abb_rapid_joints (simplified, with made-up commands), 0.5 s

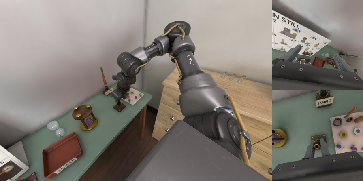R joints 122 41 -122 130 -60 -11 -18, 503 -250 71, 39 10 -91, 23 -97 0, 19. L joints 155 -14 113 120 77 18 -164, 488 347 328, 59 -23 -78, 22 -88 43, 110. Torso joints 534. Base. Head -42 39. Camera 114 -57 491, 58 -52 -63, -67 -74 0
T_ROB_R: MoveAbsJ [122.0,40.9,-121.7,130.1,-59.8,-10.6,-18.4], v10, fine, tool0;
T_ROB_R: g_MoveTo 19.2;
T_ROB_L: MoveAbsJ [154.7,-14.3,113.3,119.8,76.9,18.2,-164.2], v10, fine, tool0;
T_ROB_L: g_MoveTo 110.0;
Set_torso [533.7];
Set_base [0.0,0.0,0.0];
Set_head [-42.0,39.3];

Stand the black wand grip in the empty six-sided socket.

T_ROB_R: MoveAbsJ [121.6,40.9,-121.8,130.0,-59.7,-11.1,-18.6], v10, fine, tool0;
T_ROB_R: g_MoveTo 37.2;
T_ROB_L: MoveAbsJ [154.7,-14.4,113.4,119.7,76.9,18.3,-164.1], v10, fine, tool0;
Set_head [-41.9,39.3];
